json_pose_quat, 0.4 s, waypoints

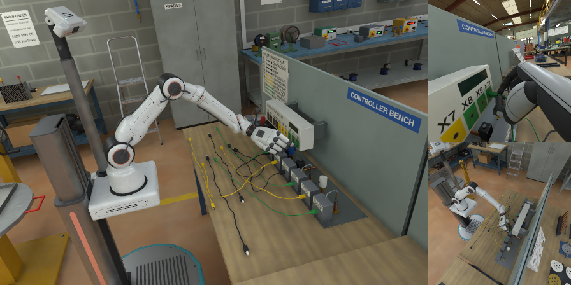R 843 -37 190, 77 -23 -60, 0 -94 35, 0, tips 23 53 154, 26 79 159, 9 64 89, -14 60 80, -31 59 73. Base. Camera 279 -1170 912, 15 87 -47, 97 -22 -11
{"arm": {"position": [0.843, -0.037, 0.190], "rotation": [0.163, 0.890, 0.076, 0.418], "gripper": 0.000, "thumb": [0.023, 0.053, 0.154], "index": [0.026, 0.079, 0.159], "middle": [0.009, 0.064, 0.089], "ring": [-0.014, 0.060, 0.080], "little": [-0.031, 0.059, 0.073]}, "base": [0.000, 0.000, 0.000]}

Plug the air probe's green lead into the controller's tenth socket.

{"arm": {"position": [0.844, -0.037, 0.190], "rotation": [0.163, 0.891, 0.077, 0.417], "gripper": 0.001, "thumb": [0.023, 0.050, 0.154], "index": [0.026, 0.082, 0.159], "little": [-0.030, 0.059, 0.073]}, "base": [0.001, 0.000, 0.000]}
